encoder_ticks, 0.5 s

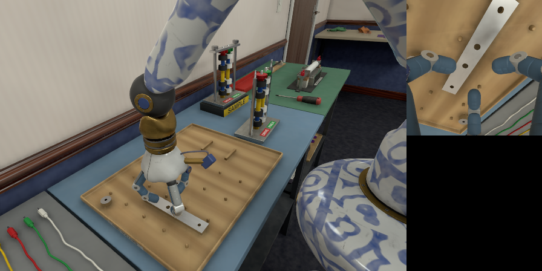R joints -30 37 -5 108 5 36 -69, 463 197 829, 0 0 -100, -1 100 0, 47, tips 0 -32 132, 27 16 132, -27 16 133. Torso joints 515. Base. Camera 184 442 1220, 50 -69 -52, -82 -57 -4
1709,2469,1992,3272,2109,2454,1261,47,0,-32,132,27,16,132,-27,16,133,515,0,0,2048

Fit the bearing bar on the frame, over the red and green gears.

1707,2498,1992,3271,2115,2428,1257,48,0,-32,133,27,16,133,-27,15,133,515,0,0,2048
